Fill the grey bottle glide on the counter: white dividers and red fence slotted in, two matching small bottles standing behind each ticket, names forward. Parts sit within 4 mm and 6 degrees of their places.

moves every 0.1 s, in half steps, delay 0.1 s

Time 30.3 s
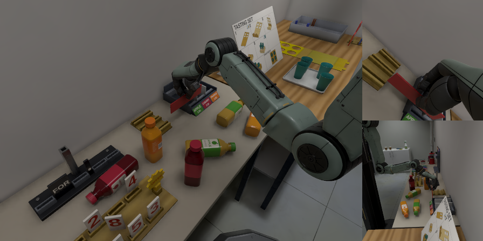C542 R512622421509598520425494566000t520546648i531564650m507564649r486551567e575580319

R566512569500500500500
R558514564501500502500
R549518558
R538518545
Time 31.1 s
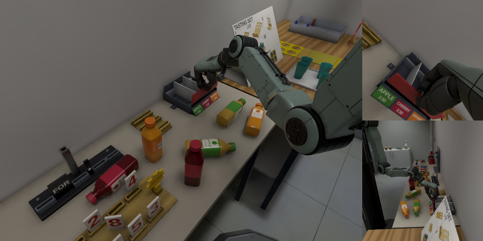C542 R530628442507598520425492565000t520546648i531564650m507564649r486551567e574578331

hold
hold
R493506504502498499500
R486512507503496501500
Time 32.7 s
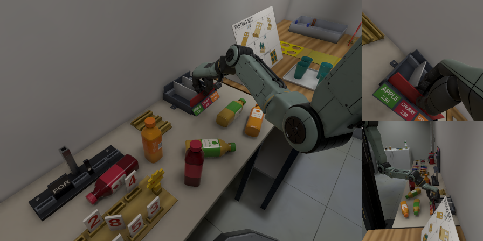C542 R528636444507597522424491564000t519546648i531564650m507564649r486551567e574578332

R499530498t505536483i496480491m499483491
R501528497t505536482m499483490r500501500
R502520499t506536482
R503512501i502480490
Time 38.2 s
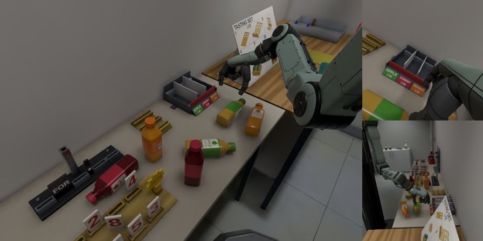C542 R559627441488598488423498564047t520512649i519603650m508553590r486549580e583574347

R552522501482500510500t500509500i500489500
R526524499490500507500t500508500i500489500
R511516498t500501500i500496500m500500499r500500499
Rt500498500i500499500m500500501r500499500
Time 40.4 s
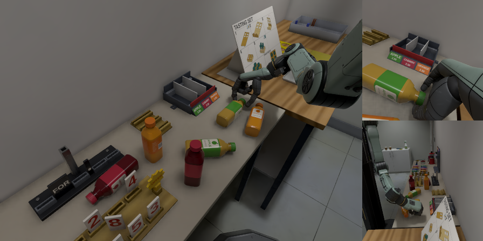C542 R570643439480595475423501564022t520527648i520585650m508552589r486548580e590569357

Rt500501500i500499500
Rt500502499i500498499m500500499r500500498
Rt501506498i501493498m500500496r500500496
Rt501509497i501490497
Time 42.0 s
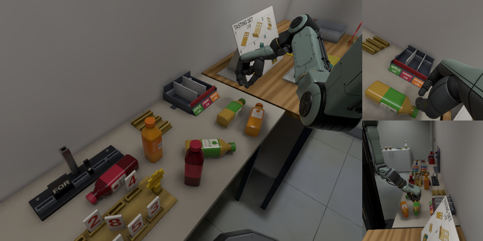C542 R567619436490598486423501564001t520542647i522572649m508552581r486549572e585575344

Rt500499501i500502501r500500505
Rt500501500i499500500
Rt500499500
Ri500499500
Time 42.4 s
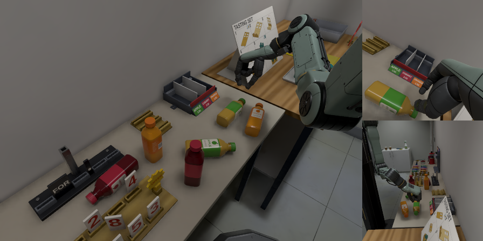C542 R567619436489598486423501564005t520539648i521575650m508552589r486549580e585575345

hold
hold
hold
R503506505495500503500t500496500i499504500
R507514510490500510500t500492500i499507500
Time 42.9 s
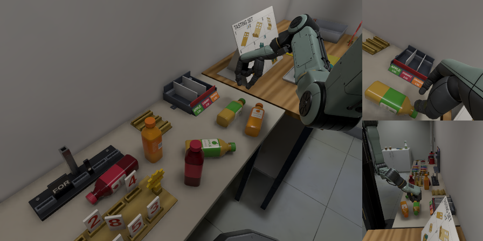C542 R567620436489598485423501564005t519538648i521574650m508552589r486549580e585575345

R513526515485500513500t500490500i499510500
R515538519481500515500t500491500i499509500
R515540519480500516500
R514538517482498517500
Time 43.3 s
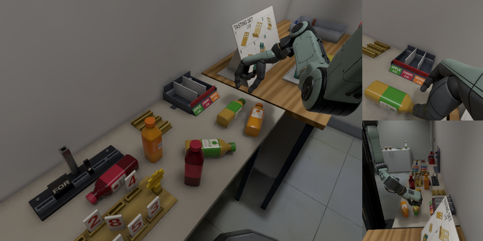C542 R569626439479594473423501563021t519528648i520585650m508552589r486549580e588571353

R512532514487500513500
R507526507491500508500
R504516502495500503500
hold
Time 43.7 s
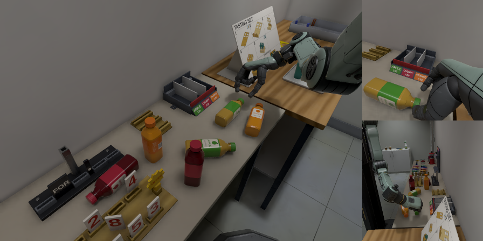C542 R571633441471588463422500563023t519527648i520586650m508552589r486549580e593564366

hold
R481500501
R465502502500502500500
R472502502
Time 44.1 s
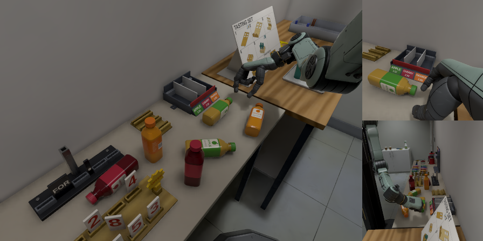C542 R568633441471588464423500563023t519526648i520586650m508552589r486549580e592564365

R488500501
hold
hold
R484498501
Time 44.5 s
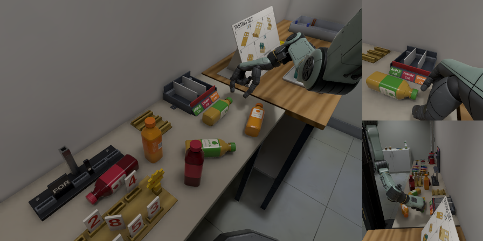C542 R566633441470588464423500563023t519526648i520586650m508552589r486549580e591565365

R466496504
R459498504
R463502503
R478502500
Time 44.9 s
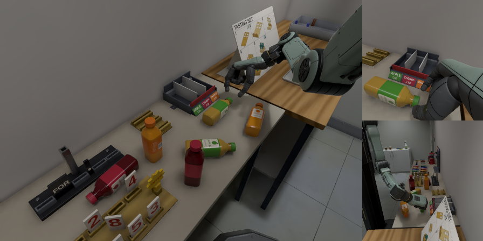C542 R559633442471588464423500563023t519526648i520586650m508552589r486549580e589565364

hold
R500500500
hold
R500502500
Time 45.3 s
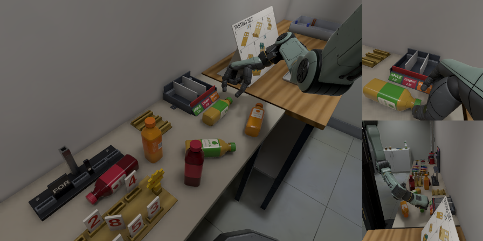C542 R558633442470588464423500563023t519526648i520586650m508552589r486549580e588565364

R499514498
R496528498
R495538496
R497540495
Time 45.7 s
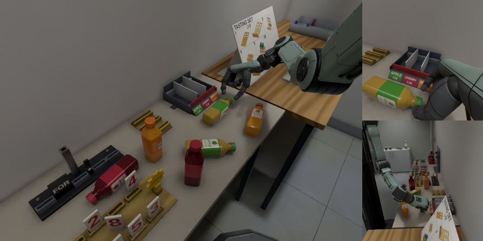C542 R557637442470588464423500563023t519526648i520586650m508552589r486549580e588565365

R497534495
R498524497
R499512498
hold
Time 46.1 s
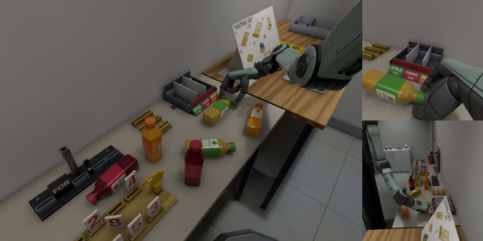C542 R556644441470588464423500563023t519526648i520586650m508552589r486549580e588564367

hold
Rt500502500i500498500
Rt500505500i500495500
Rt500509500i501491500
Rt500510500i501489500
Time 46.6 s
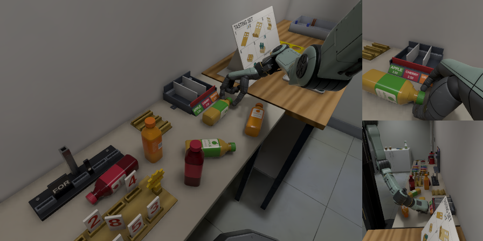C542 R556644441470588464423500563019t519529648i520583650m508552589r486549580e588564367

Rt500502499i500497499
Rt501506498i501493497m500500497r500500497
Rt501512496i502488495m500500496
Rt502514496i502487496r500500496
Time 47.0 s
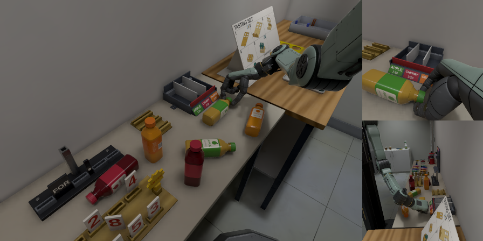C542 R556644441470588464423500563013t519533648i520578649m508552588r486549578e588564367

R500496500t501514497i502487497m500500496r500500497
R499484498502500499500m500500496r500500497
R498470497505500497500i502486497m500500496r500500497
R497456495510500493500m500500496r500501497
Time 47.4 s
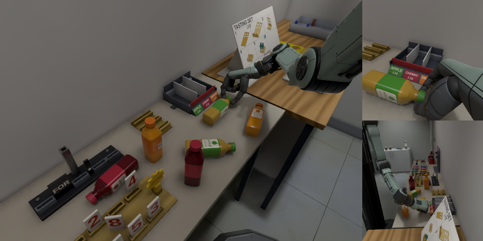C542 R556641441472589465423500564012t519534648i521578650m508552582r486549574e587566364

R496444493510500490500
R493438490512500489500i502486496m500500496r500501497
R490436490514500488500
R489438488515500487500t502514496m500501497r500501497
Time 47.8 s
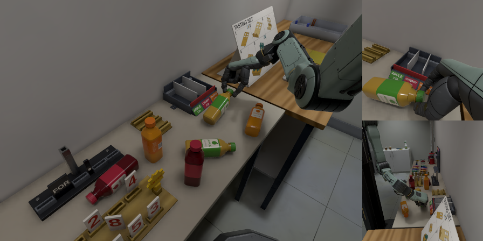C542 R555628439479595475423500564012t519534648i521578650m509552578r486550570e584572352

R488446486517498486500
R488458486517498486500
R492474491512500492500m500501499r500501499
R498490497503500498500
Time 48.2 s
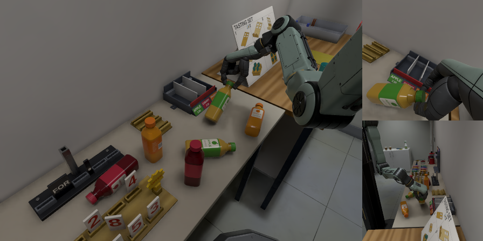C542 R553620437488598486423500563012t519534648i521578650m509553576r486551568e582574345

R501498502
hold
R500498500500500500500
R497492495507500496500t503519495i503481494
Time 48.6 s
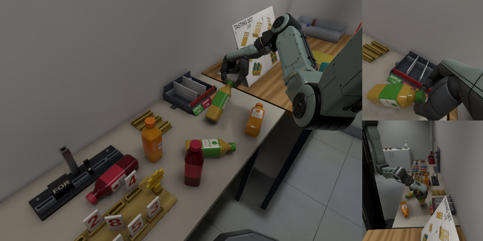C542 R554619437489598487423500563013t519534648i521578650m509554575r486552568e581575344

R490484490512500489500t503520494
R487478485519500482500t503522494i503479493
R486474483526500478500
R484474480529500478500
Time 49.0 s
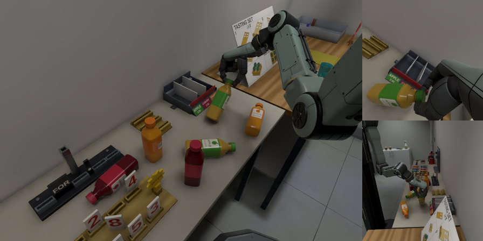C542 R552616435499600498423500563012t519535648i521577650m509554575r486552568e580577339

R483476478529500478500
R483478478526500478500
R481478479526500478500
R481474479528500476500
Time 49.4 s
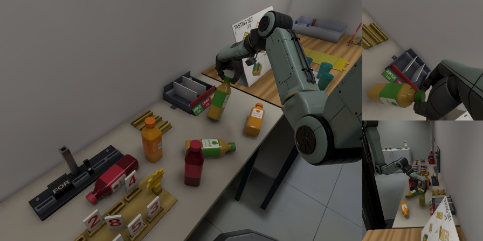C542 R549611432516597519423500564012t519535648i521578650m509554575r486552568e578579325

R482470476528500476500
R472456480524500482500
R459442486519498485500
R442434500512498489500
